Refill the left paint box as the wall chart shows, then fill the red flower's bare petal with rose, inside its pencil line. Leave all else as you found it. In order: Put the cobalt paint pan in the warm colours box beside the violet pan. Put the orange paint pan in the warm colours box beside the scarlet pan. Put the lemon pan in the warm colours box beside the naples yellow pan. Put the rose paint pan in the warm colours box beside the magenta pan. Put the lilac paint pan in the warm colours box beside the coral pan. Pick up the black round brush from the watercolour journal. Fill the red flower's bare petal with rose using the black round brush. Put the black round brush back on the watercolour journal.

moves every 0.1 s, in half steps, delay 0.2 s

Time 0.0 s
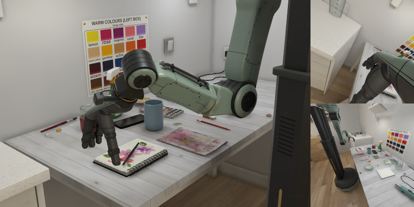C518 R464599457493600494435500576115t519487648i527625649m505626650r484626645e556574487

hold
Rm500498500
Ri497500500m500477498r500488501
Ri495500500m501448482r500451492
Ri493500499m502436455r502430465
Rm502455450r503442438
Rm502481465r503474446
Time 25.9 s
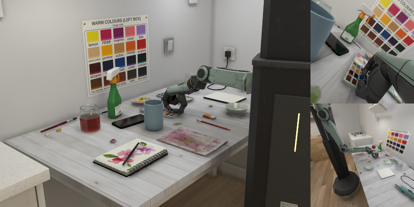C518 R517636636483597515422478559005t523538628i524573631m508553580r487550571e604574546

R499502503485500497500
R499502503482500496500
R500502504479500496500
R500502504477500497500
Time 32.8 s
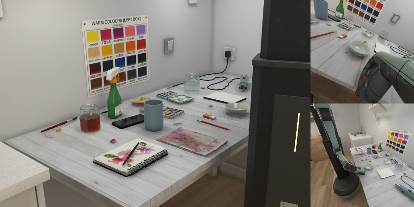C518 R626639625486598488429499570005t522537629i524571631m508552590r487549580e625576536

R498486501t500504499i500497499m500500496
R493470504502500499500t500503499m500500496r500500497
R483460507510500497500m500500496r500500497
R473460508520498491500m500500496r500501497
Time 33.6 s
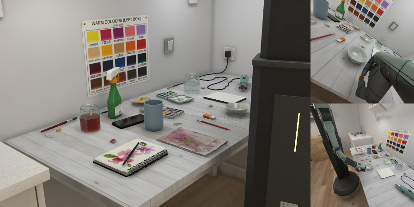C518 R620629628495600505428493569005t522537628i524571631m508553581r487550572e620577524

R437484522546500479500
R432488522544500480500
R428492522540502482500
R428494522538502486500
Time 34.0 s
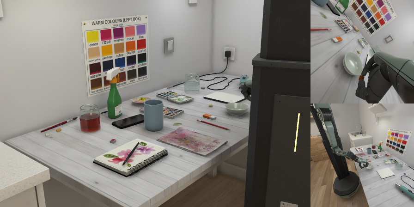C518 R605624635513591540426482565005t522537628i524571631m508553580r487550571e620576510

R431494520533500489500
R437496519525500491500
R441498517519498494500
R443498516516498496500
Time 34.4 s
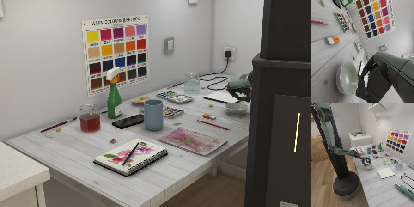C518 R591622640522578559425475561005t522537628i524571631m508553580r487550571e624576508

R438498516514498497500
R423498518511498499500
R411496520506498499500
R399494520499496503500
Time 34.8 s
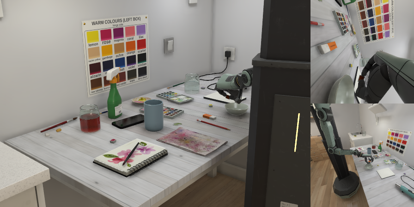C518 R579621644524571566423472558005t522537628i524571631m508553580r487550571e625577514

R388494517492494507500
R383494513483494510500
R385494507472492516500
R392498503463490521500
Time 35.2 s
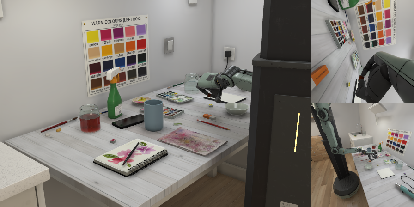C518 R555620648521573565423471557005t522537628i524571631m508553580r487550571e618577528

R402504500459488525500
R412510499457490526500
R423518497457490526500
R435526498460490527500
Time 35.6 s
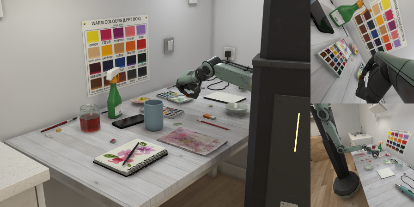C518 R531621648505589544423475559005t522537628i524571631m508553580r487550571e607575542

R451534498464492525500
R469536499472494520500
R486536499480496513500
R496524500489498509500
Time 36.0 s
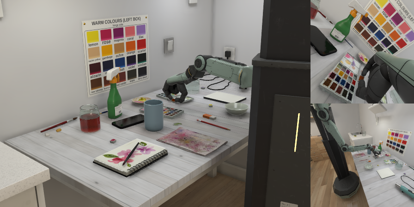C518 R517628646487598517423479561005t522537628i524571631m508553580r487550571e601571553

hold
hold
hold
hold
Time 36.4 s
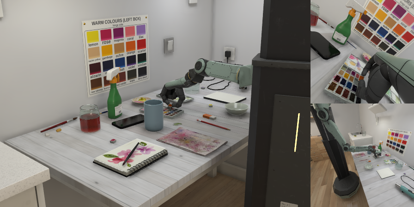C518 R516632646482598511424479561005t522537628i524571631m508553580r487550571e600570555

hold
R499500498497498502500
R497502495494496506500
R497502495492496507500
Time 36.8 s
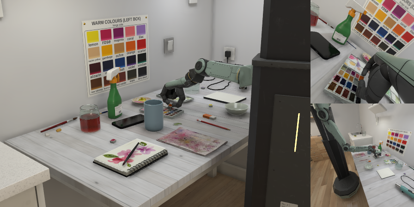C518 R515632645481598509423479561005t522537628i524571631m508553580r487550571e600570555

R500504496492498507500
R501508497495498503500
R501512497497498502500
R500510500
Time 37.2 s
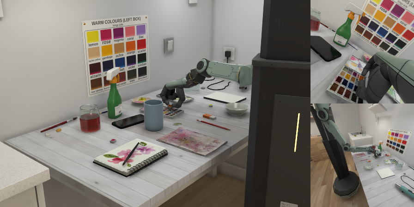C518 R515633644477597504423479560005t522537628i524571631m508553580r487550571e600570556

R500508500
hold
R501500497
hold
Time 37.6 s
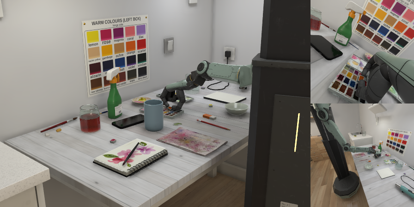C518 R515635644476597503423479560005t522537628i524571631m508553580r487550571e600570557

R500500496
R501502497497500499500
R501502497495500498500
R500502500492500498500
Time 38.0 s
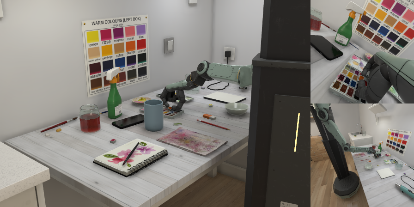C518 R515635643477597503423480560005t522537628i524571631m508553580r487550571e600570556

R500502500490500499500
R499502503489500497500
R499504503486500496500
R500504504482500496500
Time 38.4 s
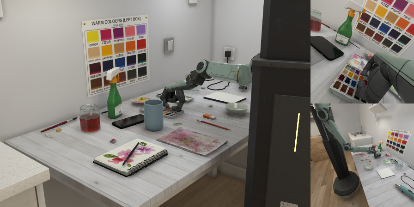C518 R515636643478598496422485561005t522537628i524571631m508553580r487550571e599569559

R500504504477500497500
R500504504477500497500
R498502505479500496500
R499500503487500498500
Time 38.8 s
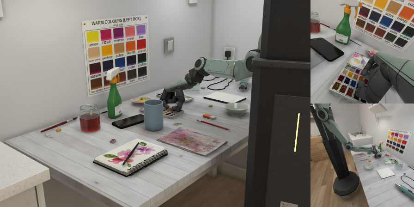C518 R515637643481596481422497563005t522537628i524571631m508553580r487550571e595564567

hold
R502500499
hold
hold
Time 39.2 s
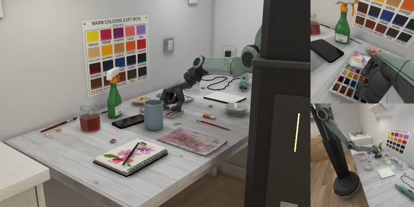C518 R515637644482595475422501563005t522538628i524571631m508553580r487550571e594562570

hold
hold
R501500502
hold
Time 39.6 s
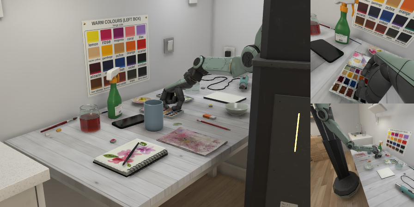C518 R515637644482595475422501563005t522537628i524571631m508553580r487550571e594562570

hold
hold
R500500500t500502499i500498499
Rt501500500i500499500
Rt500499500i500501500
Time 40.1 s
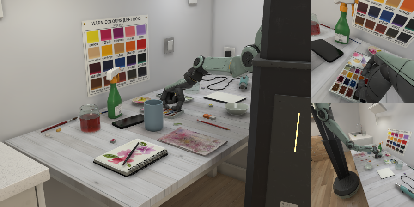C518 R515637644482595475422501563005t522537628i524571631m508553580r487550571e594562570

hold
Rt500498500i500502500
Rt500496500i499506500m500500504r500499504
Ri499506500m500500506r500499506
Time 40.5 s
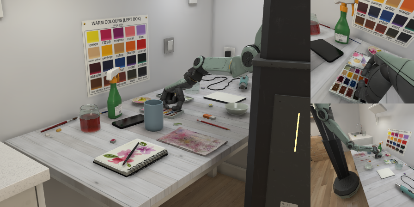C518 R515637644482595475422501563007t522536628i524572631m508553580r487550571e594562570

Rt500499500m500500507r500499506
Rr500500504
Rm500500503r500500503
R503490501
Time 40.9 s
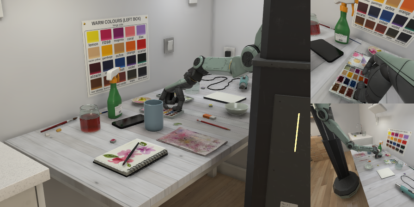C518 R515637644482595475422501563012t522534628i523578631m508552588r487549578e594562570

R507474501499502503500
R519464501499506510500
R533464502496512521500
R549468505493520529500
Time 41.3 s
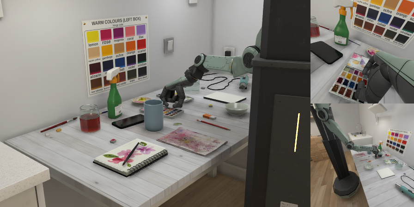C518 R518631644476594476424497565012t522534628i523578631m508552589r487549580e596564568

R565474505494528533500
R576478505498534533500
R581482505500540528500
R582488507500544516500
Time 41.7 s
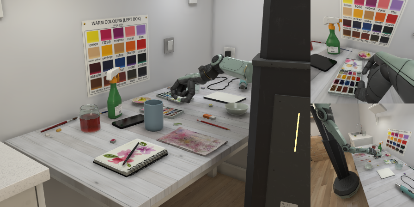C518 R529625646452586480440485578012t522534628i523578631m508552589r487549580e608571557

R579494511500546504500
R571496513502544495500
R563498515498542485500
R555502517494538478500
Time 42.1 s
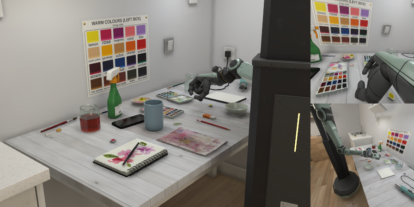C518 R546623649444583498470481594012t522534628i523578631m508552589r487549580e615576541

R547506519494532473500
R544510521492530470500
R538514522489526467500
R532520524489522467500
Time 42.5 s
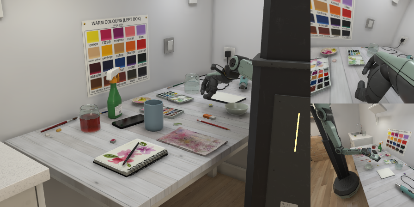C518 R559625653464593506494491599012t522534628i523578631m508552589r487549580e615576539

R523526521490516474500
R513524515492510482500
R505514509496504489500
hold
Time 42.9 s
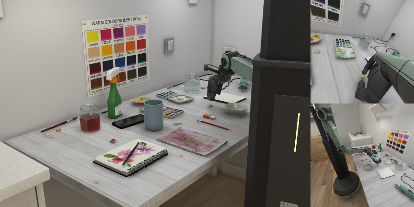C518 R564629657479598503504498600012t522534628i523578631m508552589r487549580e612575545

hold
hold
hold
R507510512
R513522523
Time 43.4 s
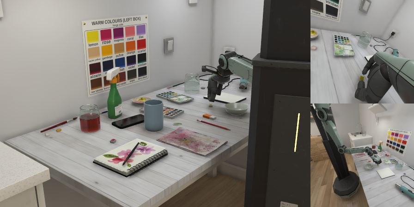C518 R564630657481598502504498600012t522534628i523578631m508552589r487549580e611574546

R514530524
R511534519
R507530512
R502522503
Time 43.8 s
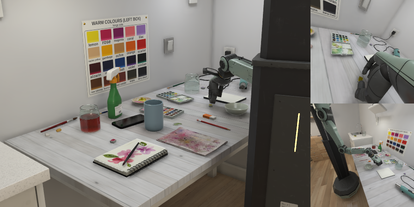C518 R566635662481598502504499600012t522534628i523578631m508552589r487549580e611573550

R500512500
hold
hold
hold
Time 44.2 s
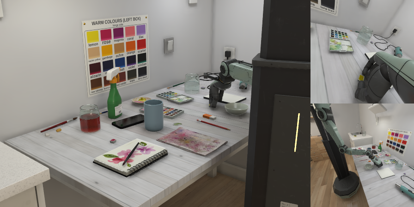C518 R567639663481598502504498600012t522534628i523578631m508552589r487549580e610573551

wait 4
Rt500503500i500496500
Rt500505500i501495500
Ri501495500
Ri501495500
Ri500495500
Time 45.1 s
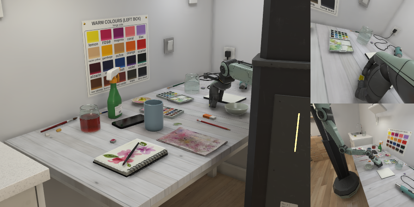C518 R567639663481598502504498600007t522537629i524574631m508552589r487549580e610573551

Rt500498500i500499499
Rt500500499i500498498m500500497r500500497
Rm500500496r500500496
R499492498t500503499i500497500
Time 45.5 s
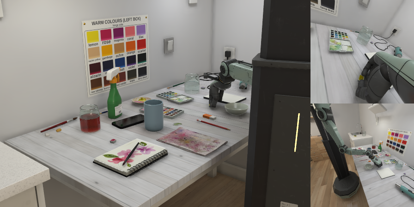C518 R567639663481598502504498600006t522537629i524571630m508552588r487549579e610573551

R495478496m500500496r500500497
R487466493503498505500m500500496r500500497
R480462488508496514500t501504499i501497498m500500496r500500497
R470466483513492523500i501496498m500501497r500501497
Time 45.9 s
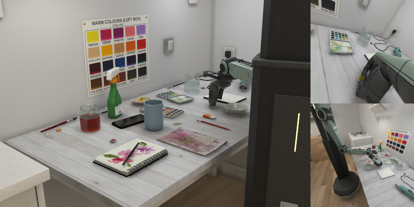C518 R565635662480598503503497600005t522537628i524571631m508552583r487549574e611574550

R460472477517486530500
R456478474519482533500
R457484476516480532500
R456488479512480530500
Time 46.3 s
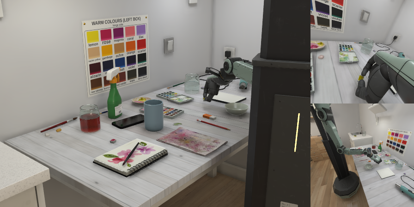C518 R556628658460591511495486599006t522537629i524571631m508553580r487550571e614576541

R454490480510478526500
R453492478507476526500
R448492477506474522500
R431488475504466516500
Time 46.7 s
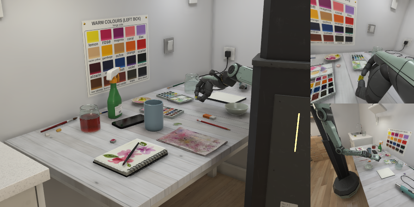C518 R545625652441580509483476596006t522537629i524571631m508553580r487550571e615576539

R414488470502458508500
R408490471503458494500
R409492473507460480500
R416498474512466473500
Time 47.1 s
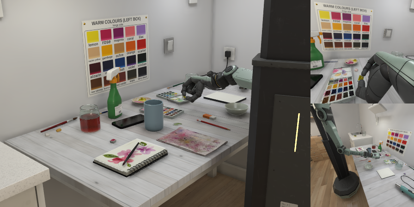C518 R527623646438578494458472586006t522537629i524571631m508553580r487550571e611574547

R425504473516472468500
R433510475522478465500
R440512479524484466500
R448518481526488469500
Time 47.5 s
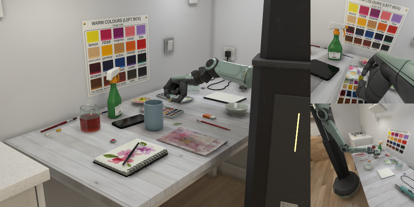C518 R510625639463593495432477570006t522537629i524571631m508553580r487550571e603572553

R459522484524490473500
R475526489519494480500
R487524493514498488500
R495514496
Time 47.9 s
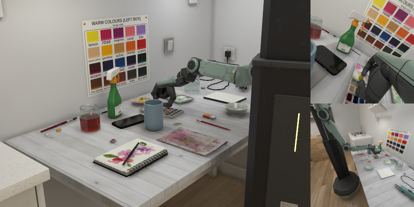C518 R503630637479598507424479562006t522537629i524571631m508553580r487550571e596570553

hold
R500500500
hold
R500500500500498500500
R501500497501496502500
R500500496500496504500
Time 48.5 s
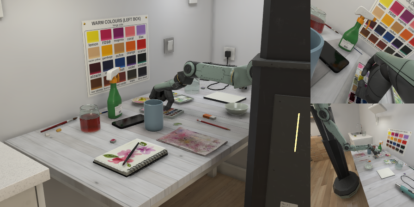C518 R503632637481598510424479561006t522537629i524571631m508553580r487550571e596570553

R500502496501494506500
R498504497501492506500
R499508498500494504500
R500510500
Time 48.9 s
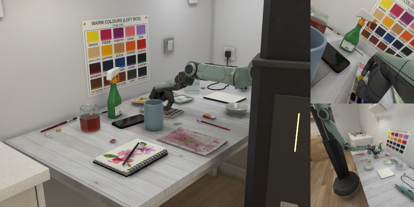C518 R502632636478597510422476558006t522537629i524571631m508553580r487550571e597570552

R500510500
R500506500501500502500
R501504497
hold
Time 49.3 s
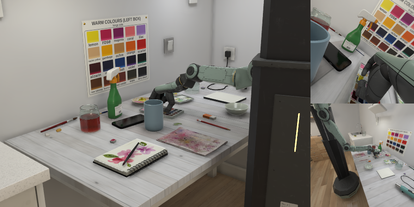C518 R502634636476597510421475556006t522537629i524571631m508553580r487550571e597570553

R501500497
R500500496
R500500496497500499500
R499500498493500499500
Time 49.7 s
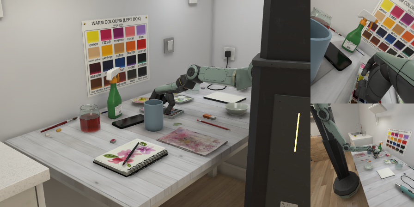C518 R502635635476597510421475556006t522537629i524571631m508553580r487550571e597571552

R500502500492500498500
R501504502490500499500
R501504502487500498500
R501504502485500497500
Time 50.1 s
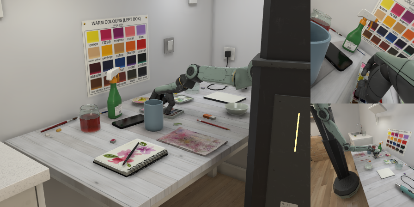C518 R502635635477597505421478557006t522537629i524571631m508553580r487550571e596570554

R500504504482500496500
R500504504479500496500
R498502505477500497500
R498502505479500496500
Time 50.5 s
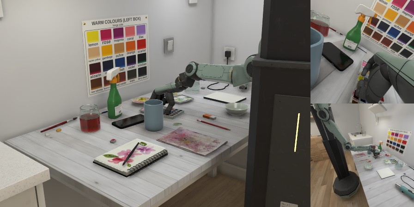C518 R502636635479597491421489560006t522537629i524571631m508553580r487550571e593567560

R500500504489500497500
hold
hold
Ri500497499
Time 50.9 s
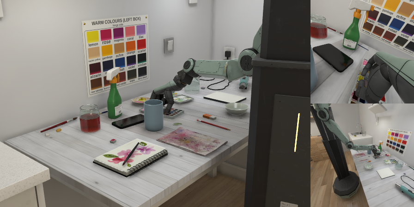C518 R502637635481596481421496561006t522537629i524571631m508553580r487550571e590564564

Rt500502499i500499499
Rt500499500i501500500
Ri500501500
hold
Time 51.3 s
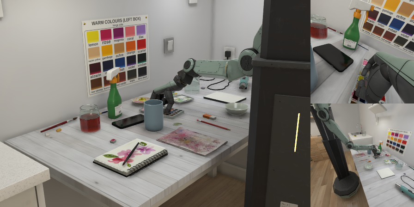C518 R502637635481596482421496561006t522537629i524571631m508553580r487550571e590564564

Rt500497500i499505500m500500502r500499502
R500500500t500494500i499508499m500499506r500499505
Ri499508499m500500507r500499506
Rt500497500i499505500m500500506r500500505
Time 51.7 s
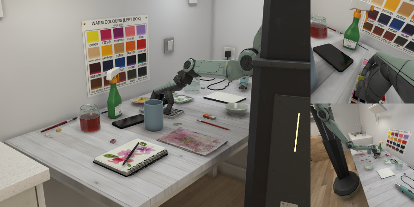C518 R502636635481596482421496561009t522535629i524574631m508553581r487549573e590564564

Rt500501500r500500503
Rt500501500m500499502r500500502
R502490499
R503474496
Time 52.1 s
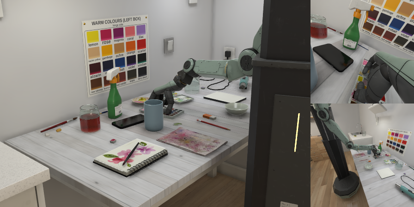C518 R502637635481596482421496561016t522532629i523581631m508553588r487549579e590564564

R509456491
R516440484
R524426477
R533420470
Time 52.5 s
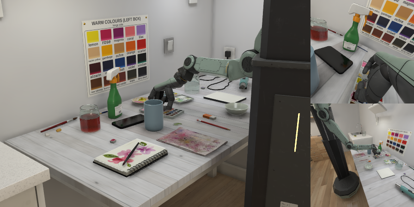C518 R504629634481597482421496561015t522532629i523581631m508552589r487549579e593567560

R536420466
R534426467
R528438473
R522452478
